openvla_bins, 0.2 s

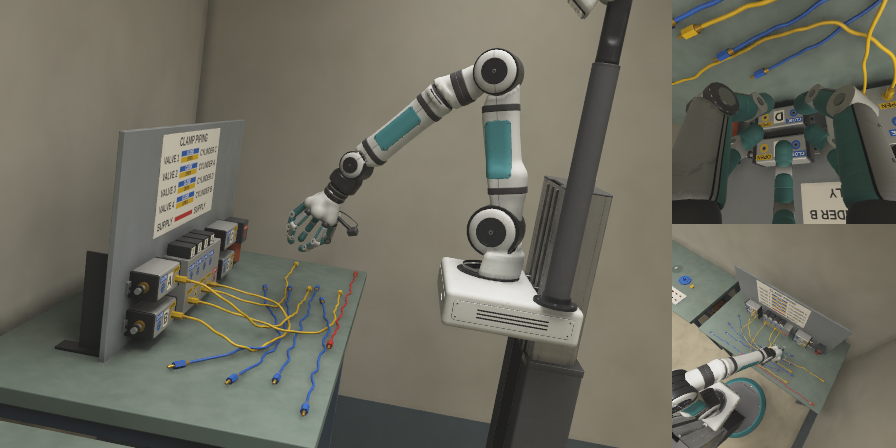R -94 43 1819, -58 74 33, -81 -49 -33, 40, tips 0 -28 146, 26 -8 146, 17 23 147, -17 22 146, -27 -9 146. Base. Camera 565, 15 -97 -19

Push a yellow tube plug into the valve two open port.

133 130 146 156 85 95 65 128 128 128 128 128 128 128 128 128 128 128 128 128 128 128 128 128 128
